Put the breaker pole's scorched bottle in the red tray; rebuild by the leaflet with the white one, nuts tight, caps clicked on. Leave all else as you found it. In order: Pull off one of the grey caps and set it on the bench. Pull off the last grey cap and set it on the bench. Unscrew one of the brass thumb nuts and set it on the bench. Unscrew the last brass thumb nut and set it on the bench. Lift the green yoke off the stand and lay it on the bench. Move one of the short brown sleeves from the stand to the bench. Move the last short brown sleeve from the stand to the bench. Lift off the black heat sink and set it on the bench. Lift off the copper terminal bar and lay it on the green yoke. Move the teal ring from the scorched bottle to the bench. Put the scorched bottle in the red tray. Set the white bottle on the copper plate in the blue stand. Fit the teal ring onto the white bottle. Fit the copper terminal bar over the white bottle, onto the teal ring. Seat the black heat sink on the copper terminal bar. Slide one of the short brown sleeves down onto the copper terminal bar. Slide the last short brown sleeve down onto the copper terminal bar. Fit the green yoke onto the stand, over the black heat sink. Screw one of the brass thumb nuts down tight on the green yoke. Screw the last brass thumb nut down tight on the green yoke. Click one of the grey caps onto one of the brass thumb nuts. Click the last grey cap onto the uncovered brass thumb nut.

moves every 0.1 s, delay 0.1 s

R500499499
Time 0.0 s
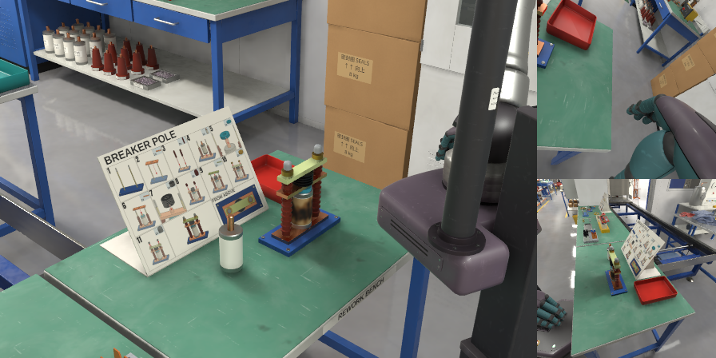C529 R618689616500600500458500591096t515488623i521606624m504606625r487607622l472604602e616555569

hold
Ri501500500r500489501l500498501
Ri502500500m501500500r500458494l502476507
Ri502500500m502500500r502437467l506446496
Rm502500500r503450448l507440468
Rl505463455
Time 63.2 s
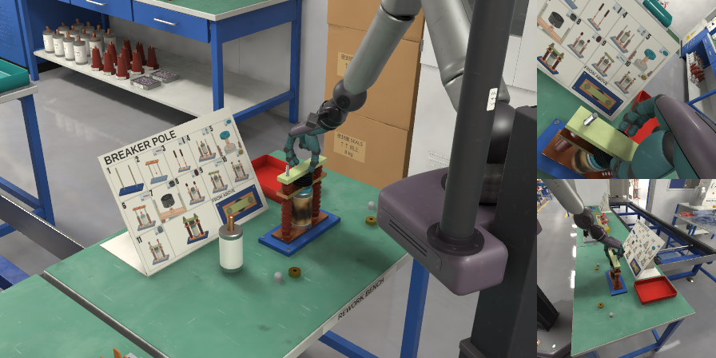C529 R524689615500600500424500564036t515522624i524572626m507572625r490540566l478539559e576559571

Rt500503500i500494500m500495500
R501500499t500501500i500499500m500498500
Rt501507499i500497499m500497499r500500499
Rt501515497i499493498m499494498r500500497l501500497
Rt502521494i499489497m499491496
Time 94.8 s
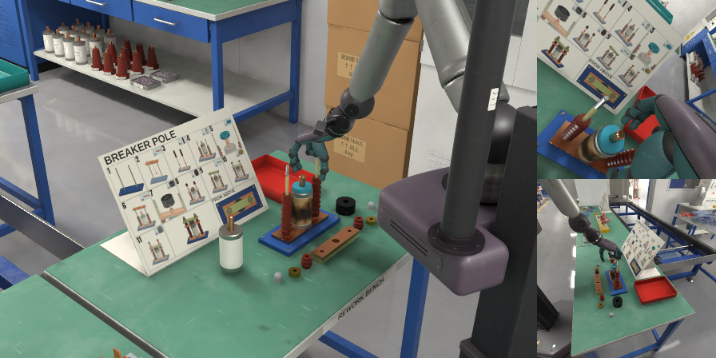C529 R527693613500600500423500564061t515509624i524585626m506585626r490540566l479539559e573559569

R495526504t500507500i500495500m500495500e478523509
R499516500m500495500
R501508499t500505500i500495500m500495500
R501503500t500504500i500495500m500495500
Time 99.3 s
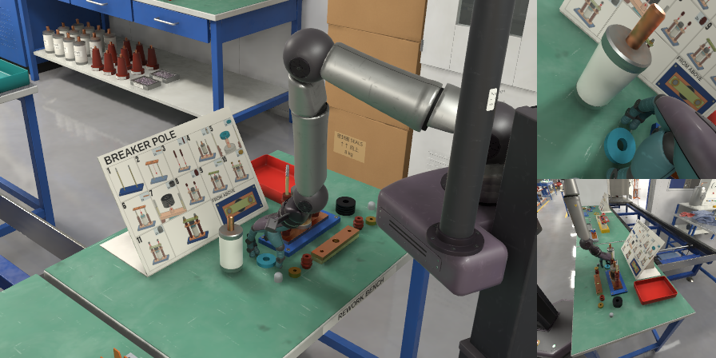C529 R502734581500600500424500564062t514508625i524585626m507585626r490540561l478540556e522597547

R502473501t501495500i500505500m500505500
R502457501
R504444503r500501501l500500501
R505436506r500501501
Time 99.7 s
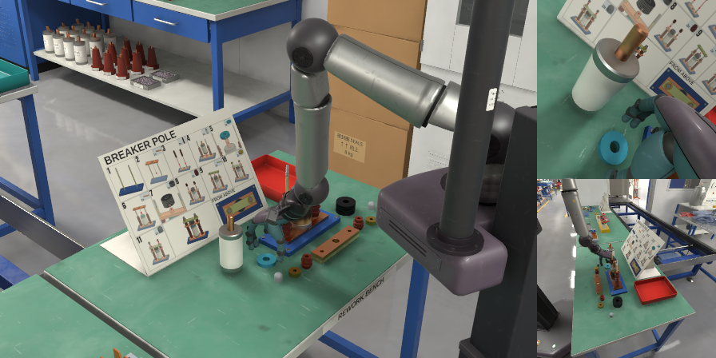C529 R502728581500600500424500565069t515505625i524589626m507589626r490539564l478540558e524590547

R508434510r500501501
R510434514l501499501
R514436519r500500501
R518439525
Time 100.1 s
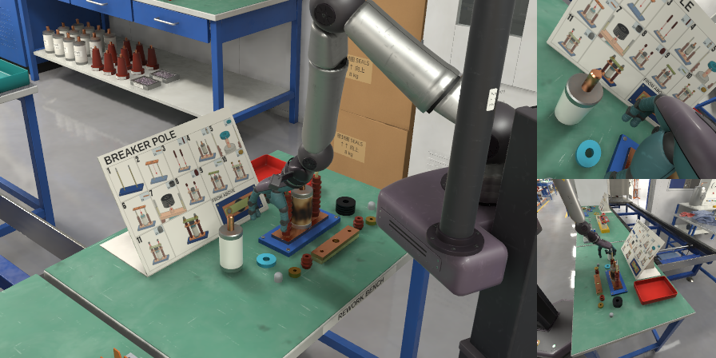C529 R504707584500600500424500564071t515504625i524590626m507590626r490540565l478540559e535571546

R523445532
R528453539
R531466546
R534481552
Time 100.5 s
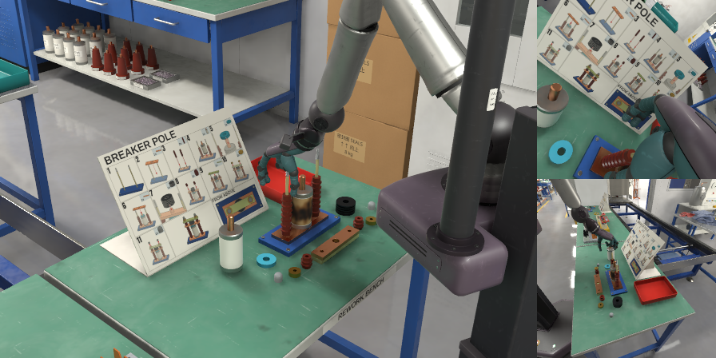C529 R510689593500600500424500564071t515504625i524590626m507590626r490540566l479539560e554556550

R533502551
R531523546e522523546
R523542533e499534541
R514553520
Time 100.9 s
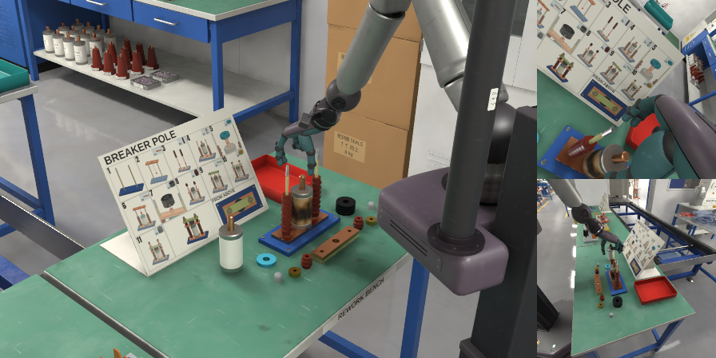C529 R522688611500600500423500564071t515504625i524590626m507590626r490540566l479539560e569559567

R507552509
R503541503m500499500
R502527500t500504500i500497500m500495500
R502516500
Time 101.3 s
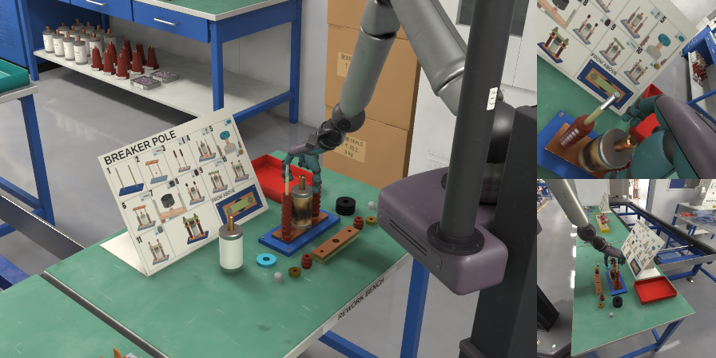C529 R524703615500600499423500564071t515504625i524590626m507590626r490540566l479539560e563569574

Ri500497500m500495500
R501503499t500504500i500497500m500495500
Ri500497500m500495500
Rt499504500i500496500m500494500
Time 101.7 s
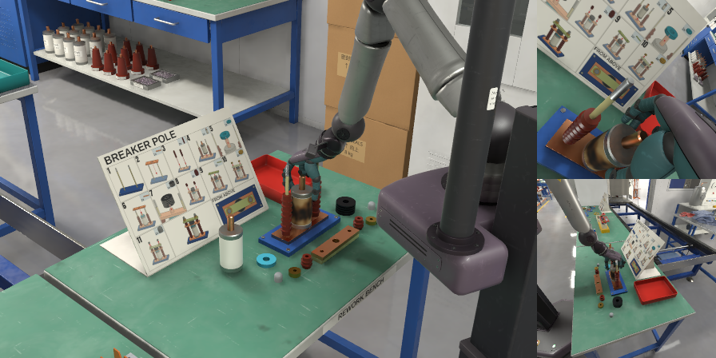C529 R524707615500600500423500564061t516509625i524585626m507583626r490540566l479539560e560572575

Rt499504500i500496500m500494500
Ri500496500m500499500
Rt500504500i500496500
Rt500499500i500495500m500500499
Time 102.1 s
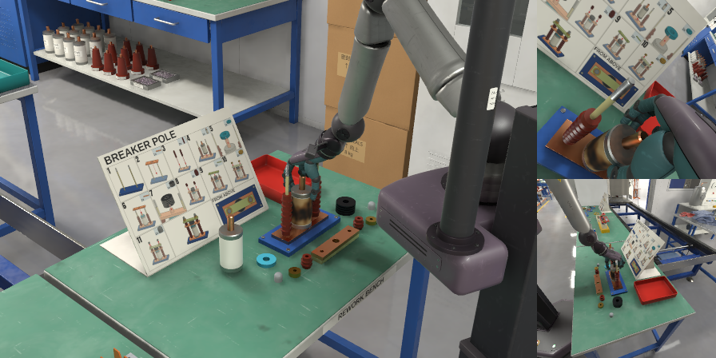C529 R524707615500600500423500564054t515512625i524581626m507580626r490540566l479539560e560572575

Rt500501500i500499500m500498499
Rt501513498i499494499m500491498r500500498l500500498
R502498500t502526495i499489498m499486497r500500497l500500497
R502491500t503532492i498484497m499483495r500500497l501500497
R500480501t502530493r500500497l501501497
